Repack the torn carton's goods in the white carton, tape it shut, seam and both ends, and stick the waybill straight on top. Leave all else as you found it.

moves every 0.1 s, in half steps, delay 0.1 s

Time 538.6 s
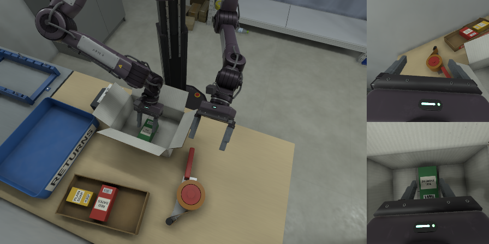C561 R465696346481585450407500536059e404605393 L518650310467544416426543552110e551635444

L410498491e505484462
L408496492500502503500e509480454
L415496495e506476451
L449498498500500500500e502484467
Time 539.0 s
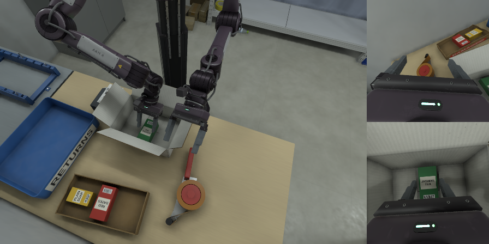C561 R465696346481585450407500536059e404605393 L500650308466544417426543552110e552633438

Le501494486
hold
hold
hold
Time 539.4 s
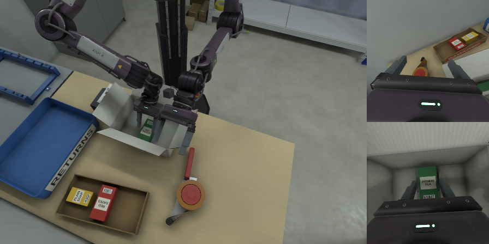C561 R465696346481585450407500536059e404605393 L493650307466544417426543552110e552631434

hold
L500496503
hold
hold
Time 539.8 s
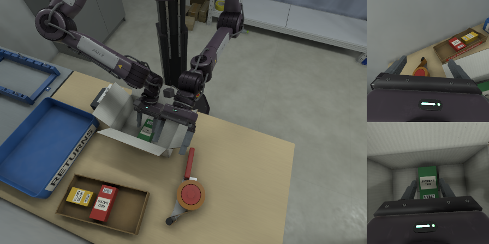C561 R465696346481585450407500536059e404605393 L493650307466544417426543552110e552631434

hold
R503496503 L501496504
Re500508500 Le499504496
Re498516501 Le498512494
Re497524503 Le499520493
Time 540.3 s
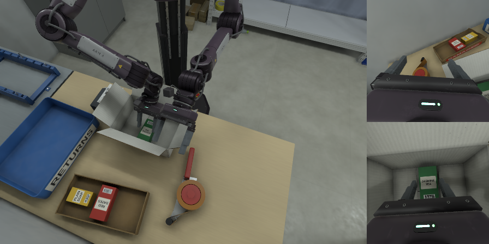C561 R465695346481585450407500536059e404606394 L493649307466544417426543552110e552631434

Re497532503 L501496502e498526491
Re498538504 Le498530491
Re501542504 Le498532491
Re504544502 Le497532490
